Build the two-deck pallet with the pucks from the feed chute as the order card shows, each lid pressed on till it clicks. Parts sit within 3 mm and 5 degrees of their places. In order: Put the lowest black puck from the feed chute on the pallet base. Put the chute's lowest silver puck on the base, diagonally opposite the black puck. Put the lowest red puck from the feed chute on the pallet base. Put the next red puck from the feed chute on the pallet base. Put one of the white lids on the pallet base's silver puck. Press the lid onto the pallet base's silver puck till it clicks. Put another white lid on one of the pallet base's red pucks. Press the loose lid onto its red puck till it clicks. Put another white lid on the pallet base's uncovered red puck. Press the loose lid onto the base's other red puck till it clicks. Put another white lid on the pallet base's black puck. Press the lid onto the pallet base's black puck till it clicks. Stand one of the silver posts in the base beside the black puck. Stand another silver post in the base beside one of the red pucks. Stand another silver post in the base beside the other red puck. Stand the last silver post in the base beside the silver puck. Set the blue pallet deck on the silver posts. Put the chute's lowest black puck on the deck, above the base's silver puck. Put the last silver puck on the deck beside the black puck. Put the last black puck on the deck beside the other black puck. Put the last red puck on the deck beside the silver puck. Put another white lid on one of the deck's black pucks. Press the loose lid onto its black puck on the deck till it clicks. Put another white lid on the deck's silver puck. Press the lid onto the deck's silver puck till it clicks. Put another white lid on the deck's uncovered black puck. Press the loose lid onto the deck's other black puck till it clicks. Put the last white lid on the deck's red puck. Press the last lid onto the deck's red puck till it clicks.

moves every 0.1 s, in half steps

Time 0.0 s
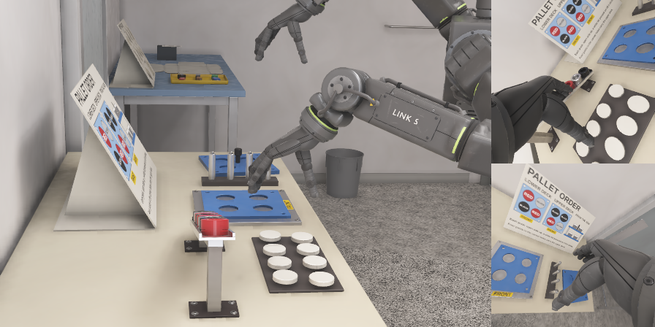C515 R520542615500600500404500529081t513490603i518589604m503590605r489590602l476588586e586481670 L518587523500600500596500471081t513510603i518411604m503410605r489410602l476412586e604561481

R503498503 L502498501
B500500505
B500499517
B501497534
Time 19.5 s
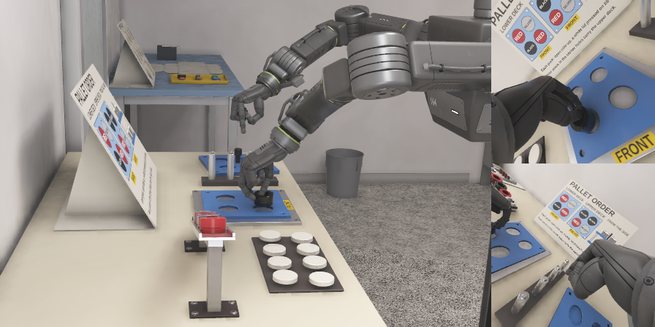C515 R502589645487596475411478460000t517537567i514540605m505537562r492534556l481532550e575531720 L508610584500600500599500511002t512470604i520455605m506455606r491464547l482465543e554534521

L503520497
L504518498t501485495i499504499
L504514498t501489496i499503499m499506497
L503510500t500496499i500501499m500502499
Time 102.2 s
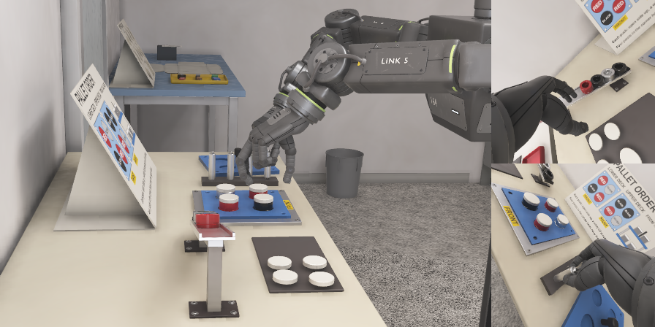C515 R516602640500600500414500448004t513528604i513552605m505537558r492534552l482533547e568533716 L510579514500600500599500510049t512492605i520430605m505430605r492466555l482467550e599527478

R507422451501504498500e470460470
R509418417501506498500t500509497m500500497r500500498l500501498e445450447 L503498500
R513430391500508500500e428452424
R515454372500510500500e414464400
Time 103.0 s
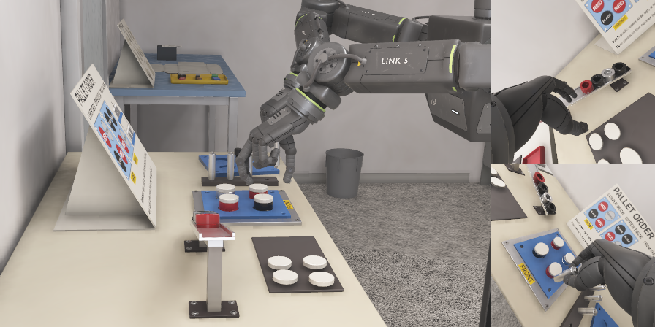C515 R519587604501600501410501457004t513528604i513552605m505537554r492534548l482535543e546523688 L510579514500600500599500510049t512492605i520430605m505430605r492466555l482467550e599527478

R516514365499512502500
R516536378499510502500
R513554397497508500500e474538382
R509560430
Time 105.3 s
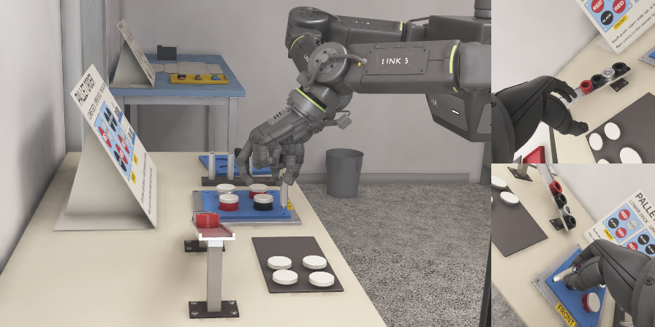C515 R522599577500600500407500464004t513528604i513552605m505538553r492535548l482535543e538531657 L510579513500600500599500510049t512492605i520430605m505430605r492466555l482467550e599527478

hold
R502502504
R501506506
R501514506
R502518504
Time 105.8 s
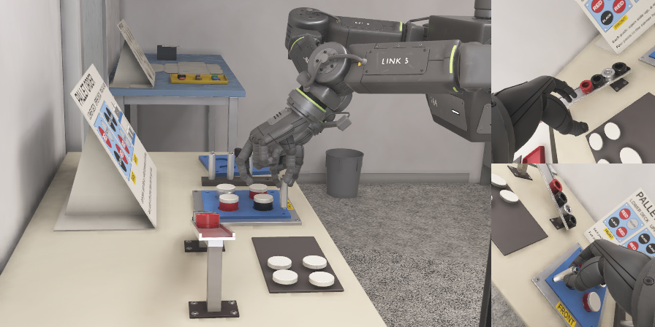C515 R522601577500600500407500464004t513528604i513552605m505538553r492535548l482535543e537532658 L510579513500600500599500510049t512492605i520430605m505430605r492466555l482467550e599527478

R503516503
R502510501
hold
hold
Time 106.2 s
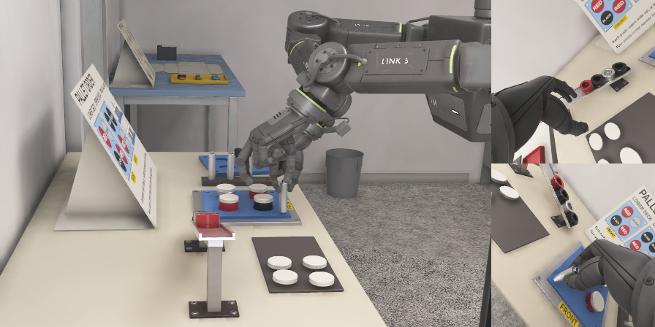C515 R522603577500600500407500464004t513528604i513552605m505538553r492535548l482535543e537533657 L510579513500600500599500510049t512492605i520430605m505430605r492466555l482467550e599527478

hold
R503502503
R503504503t501506498i501493498r500501499
Rt500502499i500498499r500501500
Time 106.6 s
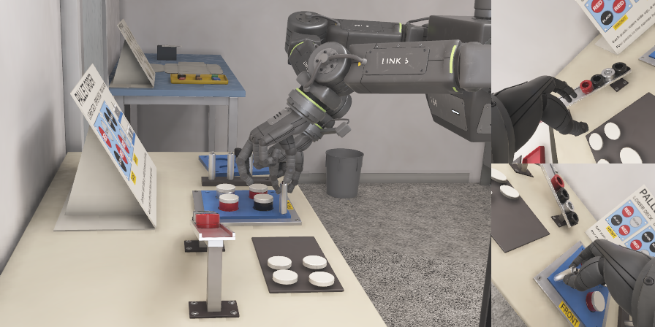C515 R522604577500600500407500464004t513528604i513552605m505538553r492536547l482535543e537534657 L510579513500600500599500510049t512492605i520430605m505430605r492466555l482467550e599527478

Rt500499500i500501500r500499500
Rt500499500i500502500r500499500
Rt500498500i500502500
Rt500498500i500502500
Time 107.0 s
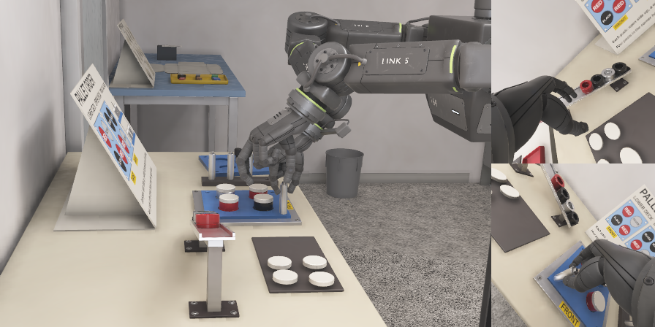C515 R522604577500600500407500464008t513526604i513554605m505538553r492535547l482535543e537534657 L510579513500600500599500510049t512492605i520430605m505430605r492466555l482467550e599527478

Rt500496500i500503500
Rt500496500m500499503r500500502l500500501
Rt500496500i500502500m500500505r500499505l500499503
Ri500502500m500500505r500499504
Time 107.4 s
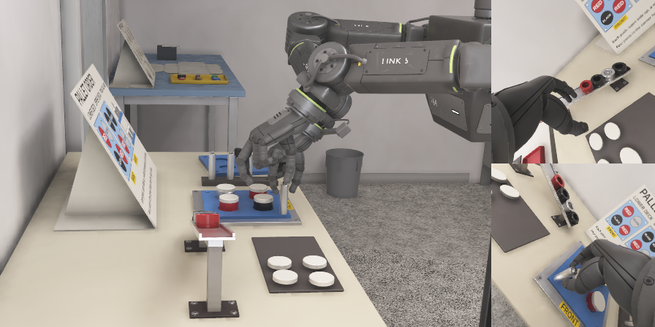C515 R522604577500600500407500464013t512522604i513557605m505537556r492534550l482534545e537534657 L510579513500600500599500510049t512492605i520430605m505430605r492466555l482467550e599527478

R502496501m500501504l501498504
R502486501m500500502r500500502l500500503
R502470501m500500502
R502448504m500500502l500500501
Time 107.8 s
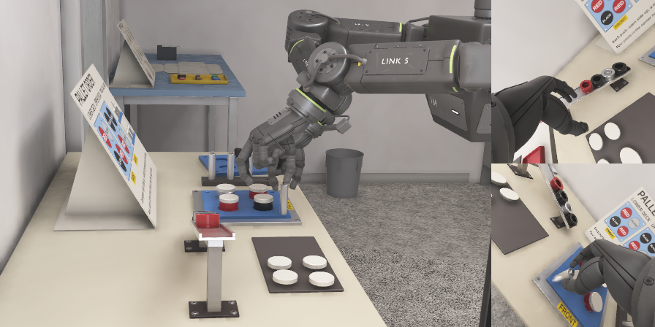C515 R522601577500600500407500464015t512521604i513559605m505537559r492534553l482534548e537533658 L510579513500600500599500510049t512492605i520430605m505430605r492466555l482467550e599527478

R501432508r500500503l501499502e504458517
R495434527500498500500m500500502e507456532
R489450551500496500500e511464553
R479472584500492500500e517478589
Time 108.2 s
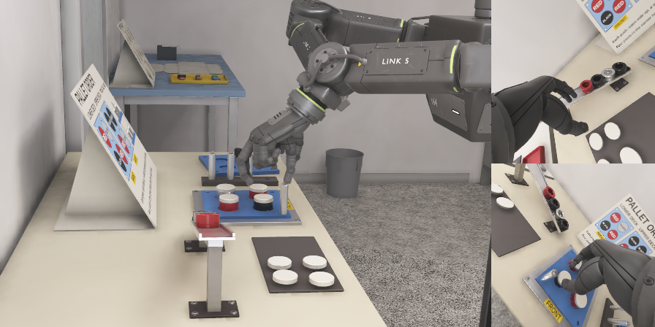C515 R521591582500600500407500463015t512521604i513559605m505537561r492534555l482533550e539526663 L511579513500600501599500510049t512492605i520430605m505430605r492466555l482467550e599527478

R470488611500490500500e525492614
R465496630500490500500m500499501e536498629
R464498634500490500500e546500629
R464500637500490500500e557502625
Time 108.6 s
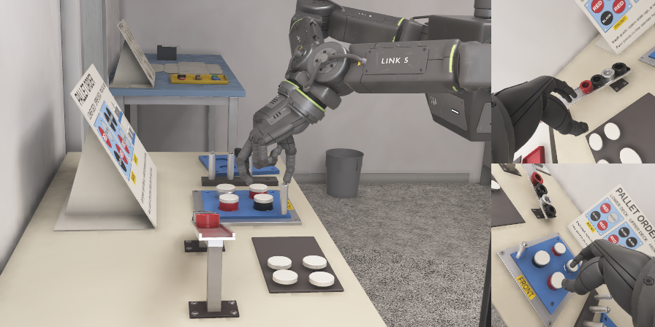C515 R515590604500600500410500457014t512521604i513559605m505536562r492534555l482533550e544525684 L510579514500600500599500510049t512492605i520430605m505430605r492466555l482467550e599527478

R465500635500488500500e565504616
R465502635500488500500
R465502632500490500500
R468510619500492500500
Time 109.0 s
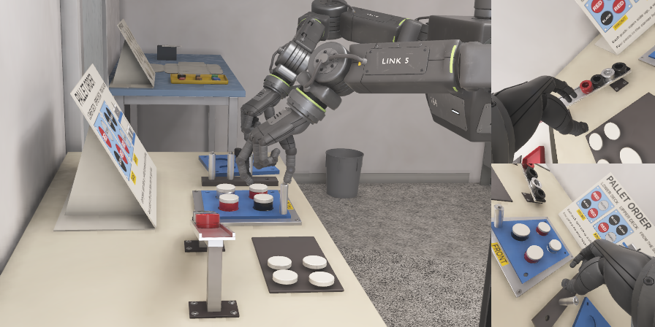C515 R508590627500600499413500451014t512521604i513559605m505536562r492534555l482533550e556526704 L510579514500600500599500510049t512492605i520430605m505430605r492466555l482467550e599527478

R474518600500492500500
R482518571
R490514544
R496506523502498501500
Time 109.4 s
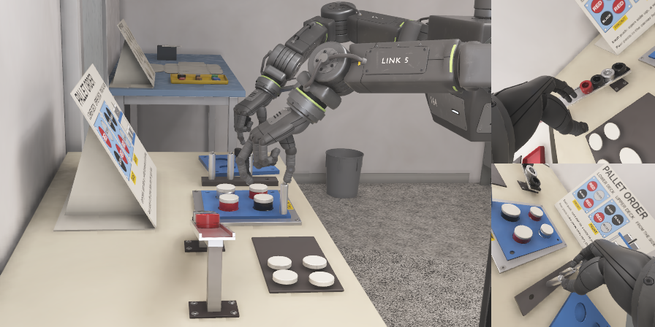C515 R505593638500600499414499448014t512521604i513559605m505536562r492534555l482533550e564529712 L510579514500600500599500510049t512492605i520430605m505430605r492466555l482467550e599527478

hold
hold
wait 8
R501500498
hold
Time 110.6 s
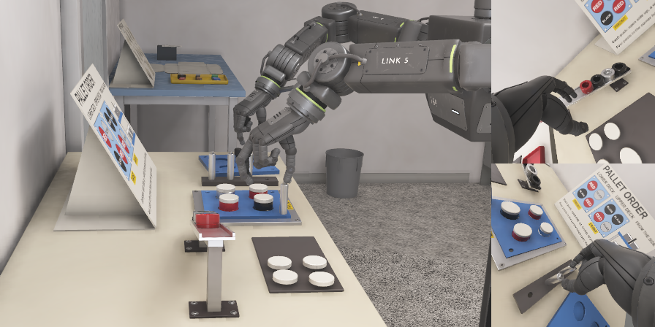C515 R505594639499600500415499448014t512521604i513559605m505536562r492534555l482533550e565529713 L510579514500600500599500510049t512492605i520430605m505430605r492466555l482467550e599527478

hold
hold
R504510501501500498500
R504524501e492500494
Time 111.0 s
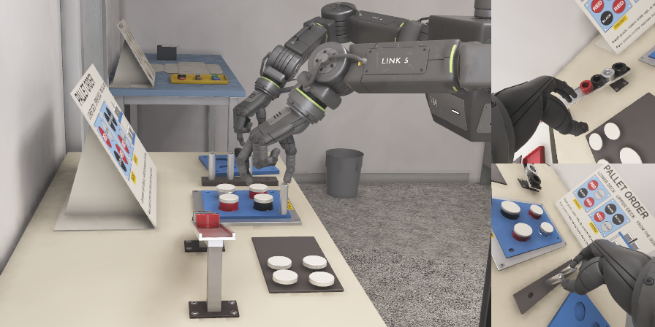C515 R505594639500600500415500448014t512521604i513559605m505536562r492534555l482533550e564529712 L510579514500600500599500510049t512492605i520430605m505430605r492466555l482467550e599527478

R504540501501502498500
R503550500
R502544501
R502534501t500501500i499499500
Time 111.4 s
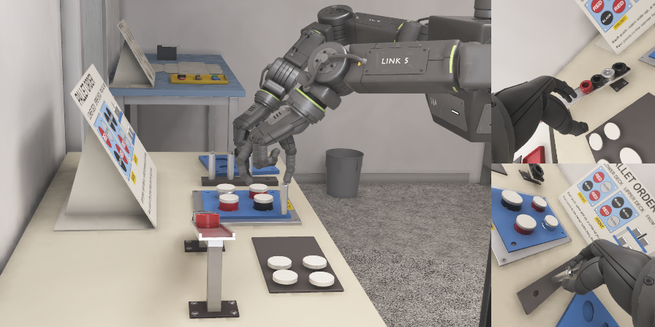C515 R505602639500600500414501449014t512521604i513559605m505536562r492534555l482533550e562531711 L510579514500600500599500510049t512492605i520430605m505430605r492466555l482467550e599527478

R503518503t500504500i499497500
R503508500i500497500
R503502500i500496500
Rt500503500i500496500
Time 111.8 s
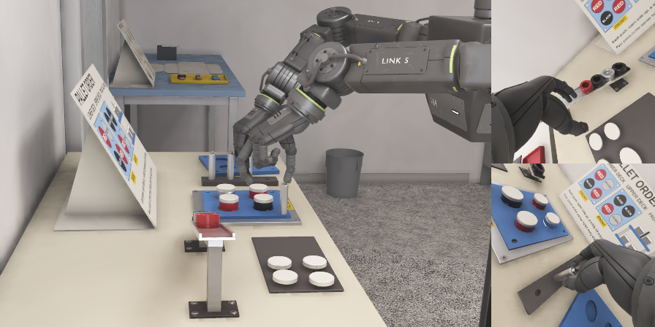C515 R505604639500600500414500449009t512524604i513555605m505536562r492534555l482533550e562532711 L510579514500600500599500510049t512492605i520430605m505430605r492466555l482467550e599527478

R502500501i500496500
Rt500503500i500496500
Rt500503500i500496500
Rt500499500i500499500
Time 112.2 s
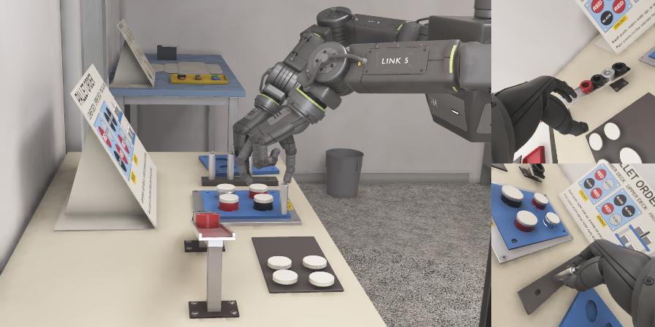C515 R505604639500600500414500449005t513526604i513552606m505536562r492534555l482533550e562533711 L510579514500600500599500510049t512492605i520430605m505430605r492466555l482467550e599527478

Rt501503499i501496499r500500499
Rt501508497i501492497m500500498r500500498l500500498
Rt501510497i501491497m500500497
R503496500t500510497i501491497r500500497
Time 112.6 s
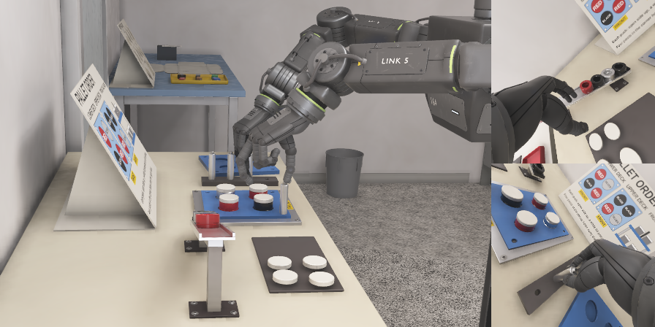C515 R505604639500600500414501449004t513527604i513551605m505536560r492534554l482533548e562533711 L510579514500600500599500510049t512492605i520430605m505430605r492466555l482467550e599527478

R503486500m500500497l501500498
R501470498m500500497r499500498
R499446492t501509498r499500498l501500498
R495428481
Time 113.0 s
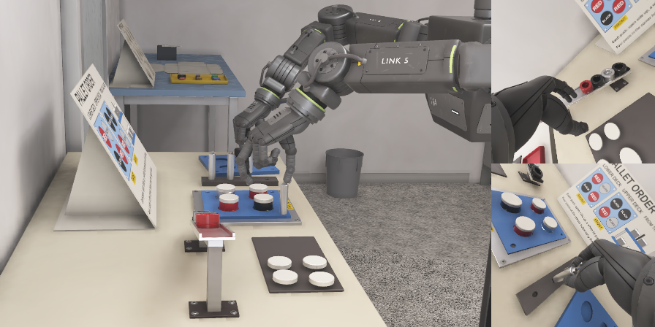C515 R505598638500600500414500449004t512527604i513551605m505536557r492534551l483533546e563531711 L510579514500600500599500510049t512492605i520430605m505430605r492466555l482467550e599527478

R487428450500504500500m500500497r500500498l500500498e471462466
R478442420500506500500e447466438
R470464392500508500500r500501498l500500498e430472413
R466484375500510500500m500501498r500501498e424482395
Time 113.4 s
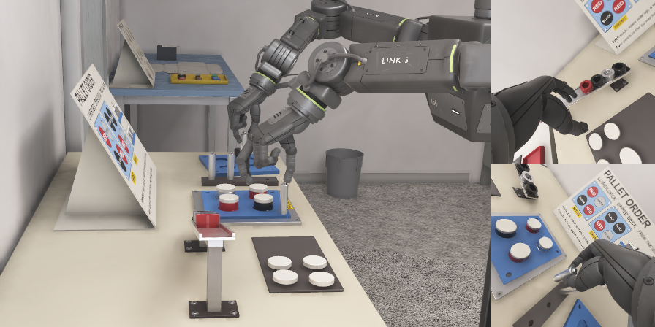C515 R501589624501600501412501452004t513527604i513551605m506537554r492534549l482533544e556525703 L510579514500600500599500510049t512492605i520430605m505430605r492466555l482467550e599527478

R465494367499510502500e425490380
R466498365499510502500
R466498365499510502500
R465500367499510502500
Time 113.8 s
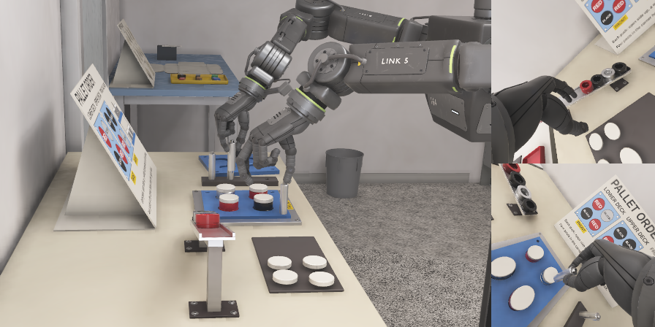C515 R494589601501600501410501457004t513527604i513551605m506538553r492534548l482533544e544524682 L510579514500600500599500510049t512492605i520430605m505430605r492466555l482467550e599527478

R465500367499510502500e463510363
R466502372499510502500
R470510386500508503500
R476524407499508504500
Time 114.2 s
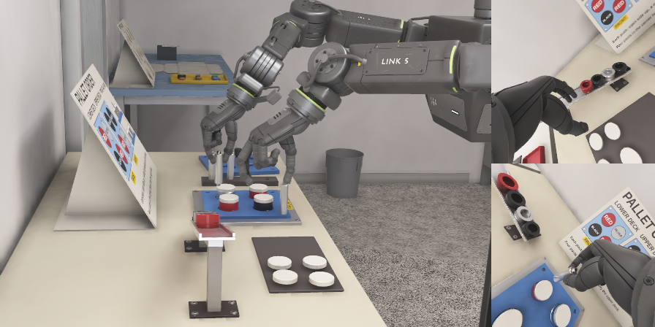C515 R488590580502600501407502462004t513527604i513551605m506538553r492534548l482533544e538526659 L510579513500600500599500510049t512492605i520430605m505430605r492466555l482467550e599527478

R485542440
R491552467497504503500
R496544489
R498530499
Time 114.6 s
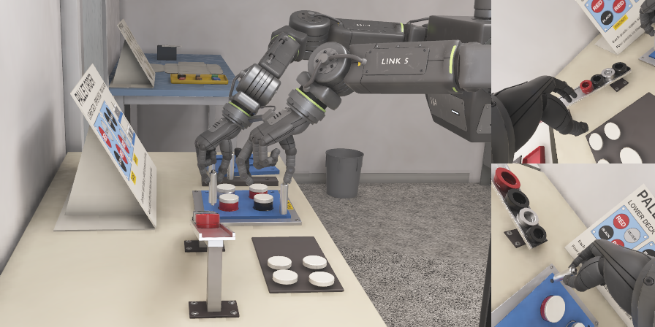C515 R486598573501600500407501464004t513527604i513551605m506538553r492534548l482533544e537533649 L510579514500600500599500510049t512492605i520430605m505430605r492466555l482467550e599527478

R502514501
hold
hold
hold
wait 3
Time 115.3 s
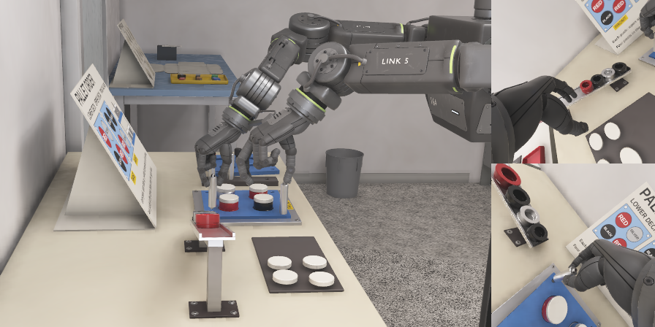C515 R486599573500600500407500464004t513527604i513551605m506538553r492534548l482533544e537534649 L510579513500600500599500510049t512492605i520430605m505430605r492466555l482467550e599527478

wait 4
R502498504
hold
hold
hold
R502502504
R503506505
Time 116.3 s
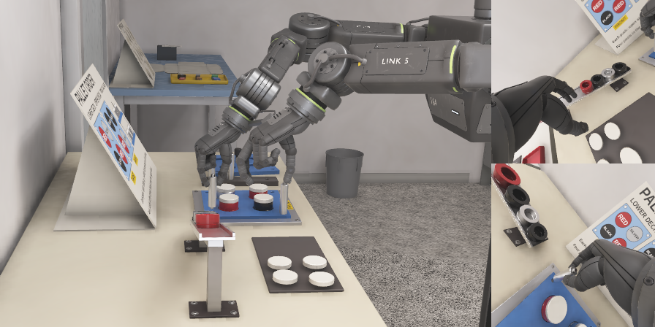C515 R486600573500600500407500464004t513527604i513551605m506538553r492534548l482533544e537534649 L510579513500600500599500510049t512492605i520430605m505430605r492466555l482467550e599527478

R503514505
R503518505
R502516504
hold
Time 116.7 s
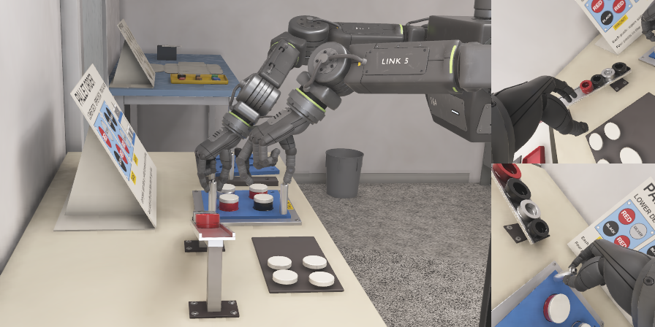C515 R486603574500600500407500464004t513527604i513551605m506538553r492534548l482533544e537536649 L510579513500600500599500510049t512492605i520430605m505430605r492466555l482467550e599527478

R503502503
Re499496492
hold
hold
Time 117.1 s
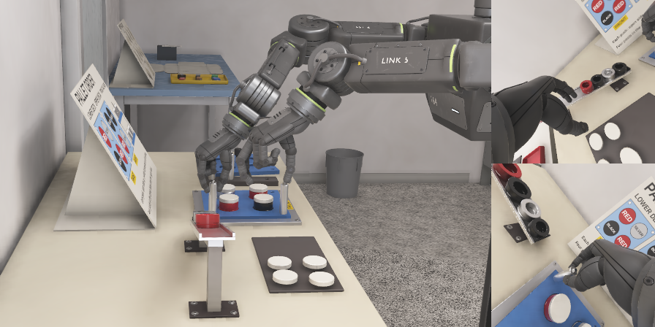C515 R486603574500600500407500464004t513527604i513551605m506538553r492534548l482533544e537535649 L510579513500600500599500510049t512492605i520430605m505430605r492466555l482467550e599526478

hold
R502502501
R502504501t501507498i501494498r500501499l500501500
Rt500502499i500498499
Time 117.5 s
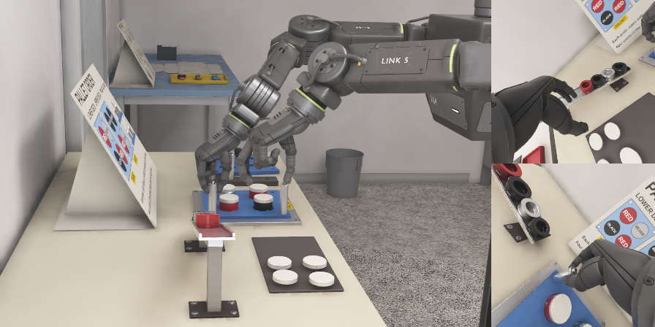C515 R486604574500600500407500464005t513527604i513551605m506538553r492535548l482533544e537535649 L510579513500600500599500510049t512492605i520430605m505430605r492466555l482467550e599526478

Rt500499500i500501500r500499500l500499500
Rt500498500i500501500r500499500l500499500
Rt500498500i500502500
Rt500498500i500502500
Rt500496500i500504500
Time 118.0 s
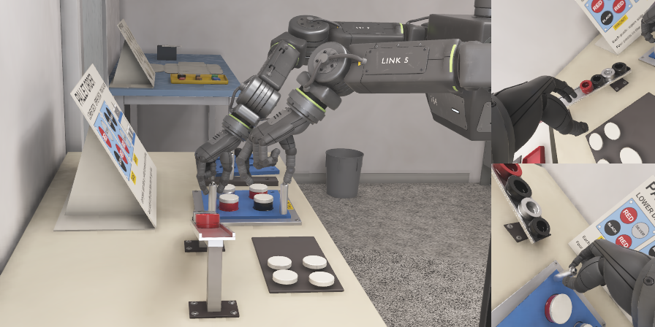C515 R486604574500600500407500464008t513525604i513554605m506538553r492534548l482532544e537535649 L510579513500600500599500510049t512492605i520430605m505430605r492466555l482467550e599526478

R502498504t500496500m500500502r500500502l501500501
Ri500503500m500500505r500501504l500501503
Rr500500504l500500503
R503496503i500501500m500500505l500500503
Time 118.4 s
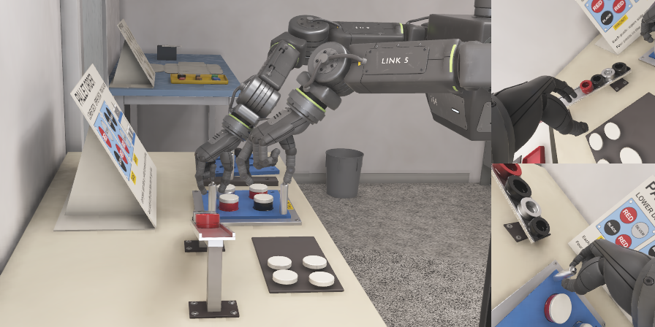C515 R486604574500600500407500464014t513521604i513558605m506537557r492534551l482533546e537535649 L510579513500600500599500510049t512492605i520430605m505430605r492466555l482467550e599526478

R503486503i500501500m500500502r500500502l500500504
R502470501m500500502r500500502l500501502
R503448503m500500502l500500502
R502430507r500500502
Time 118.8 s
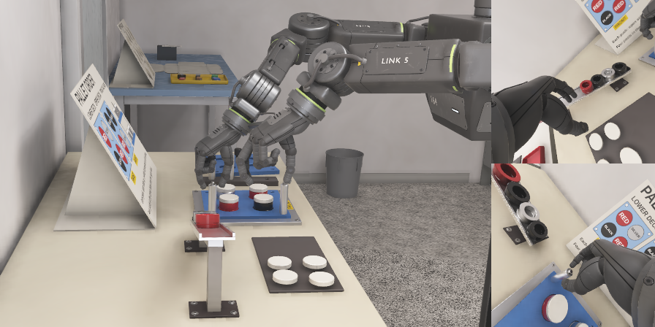C515 R486600574500600500407500464014t513521604i513559605m506537560r492534553l482533549e537533650 L510579513500600500599500510049t512492605i520430605m505430605r492466555l482467550e599526478

R505434528500498500500
R508450553500496500500m500500501r500500502e504466555
R512472588500492500500e506472586
R515488614501490498500e513482610
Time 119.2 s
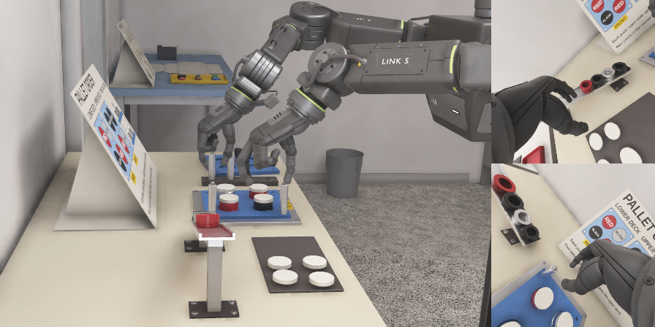C515 R487590581499600500407499462015t513521604i513559605m506537561r492534555l482532550e538527658 L510579513500600501599500510049t512492605i520430605m505430605r492466555l482467550e599527478

R516496633501490498500m500500501e521486624
R518498640500490497500e530494629
R520500642498490499500e540494627
R520500642500488497500
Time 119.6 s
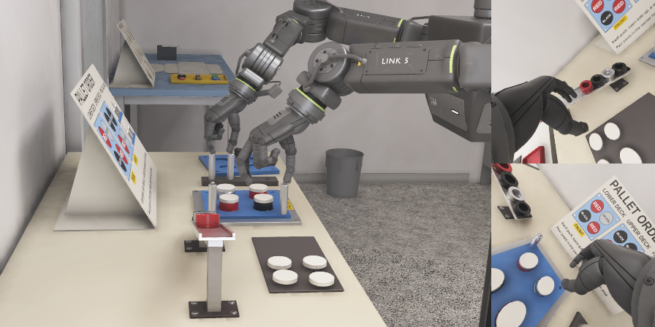C515 R490590604500600500410500457014t513521604i513559605m506537562r492534556l482532550e543525680 L510579514500600500599500510049t512492605i520430605m505430605r492466555l482467550e599527478

R520502642501488498500
R520504639501488498500
R517512626501490498500
R514518608500492500500e552512572
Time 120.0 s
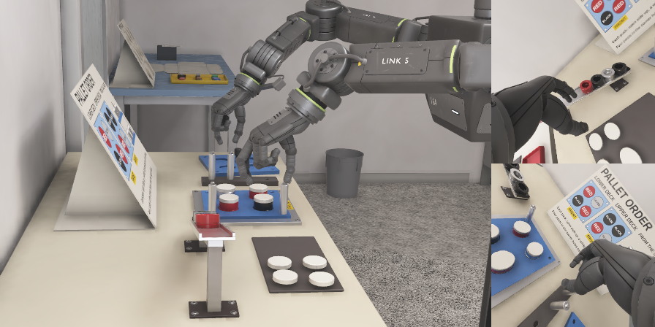C515 R493590627500600500413500451014t513521604i513559605m506537562r492534556l482532550e553526700 L510579514500600500599500510049t512492605i520430605m505430605r492466555l482467550e599527478

R512520580501494498500
R507516550
R505508525
hold
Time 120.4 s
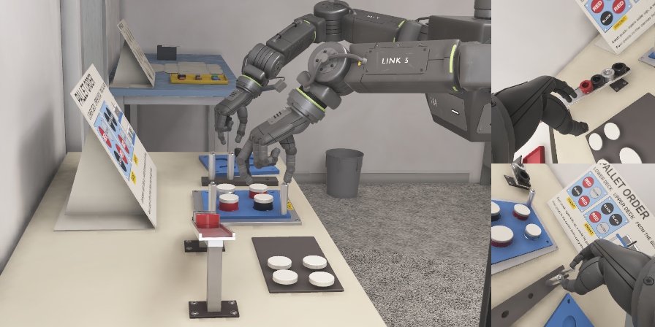C515 R494593638500600500414500448014t513521604i513559605m506537562r492534556l482532550e559528707 L510579514500600500599500510049t512492605i520430605m505430605r492466555l482467550e599527478

R503500503500500500500
hold
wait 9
R501512498
R503524500
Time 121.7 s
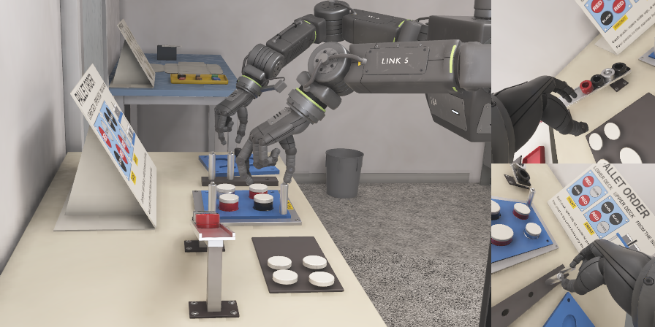C515 R494594638500600500414500448014t513521604i513559605m506537562r492534556l482532550e559528707 L510579514500600500599500510049t512492605i520430605m505430605r492466555l482467550e599527478

R503542500
R502550501
R502546501
R502534501t500502500i500499500
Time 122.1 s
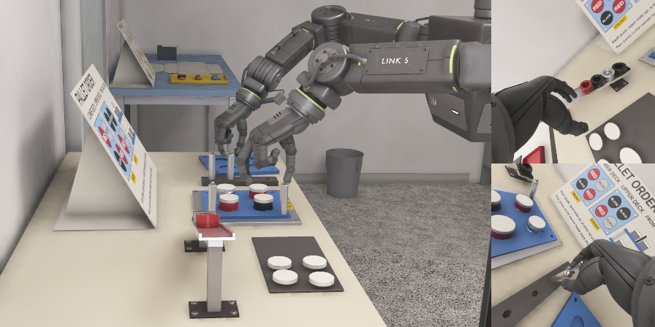C515 R494602638501600500414501448014t513521604i513559605m506537562r492534556l482532550e557532706 L510579514500600500599500510049t512492605i520430605m505430605r492466555l482467550e599527478

R502518501t500504500i500496500
R503510500
Rt500503500i500496500
Rt500503500i500496500
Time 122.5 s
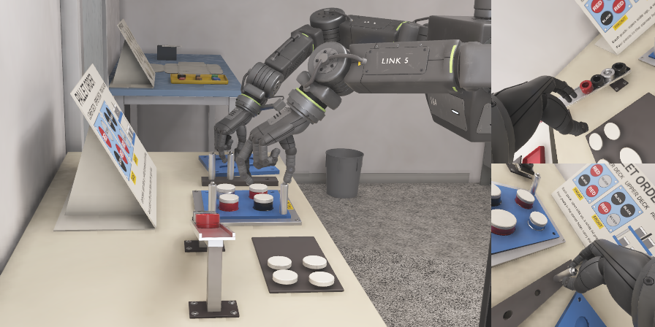C515 R494604638500600500414500448009t513524604i513555605m506537562r492534556l482532550e557533706 L510579514500600500599500510049t512492605i520430605m505430605r492466555l482467550e599527478

R502498501i500496500
Rt500503500i500496500
Rt500499500i500496500
Rt500503499i500497499r500500499
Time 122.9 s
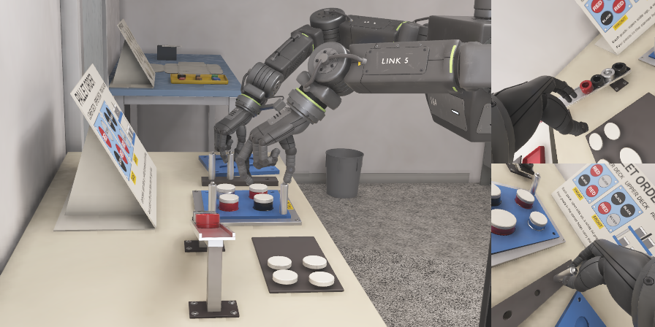C515 R494604638500600500414500448006t513525604i513552606m506537562r492534556l482532550e557533706 L510579514500600500599500510049t512492605i520430605m505430605r492466555l482467550e599527478

Rt501508498i501493498m500500498r500500498l501501498
Rt501511497i501492497m500500497
Rr500500497
Rt501510497i502491497m500500497l500500498
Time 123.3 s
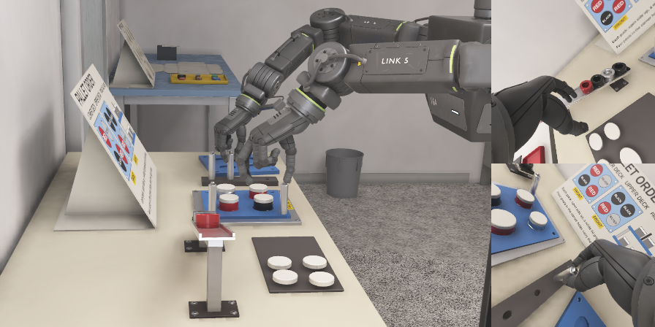C515 R494604638500600500414500448005t513527604i513551605m506537560r492534554l483533548e557533706 L510579514500600500599500510049t512492605i520430605m505430605r492466555l482467550e599527478

R503492500m500500497r500500498
R503482500r500500498l500500498
R508468494
R517458486500504500500m500500497r500500498l500501498e501476498
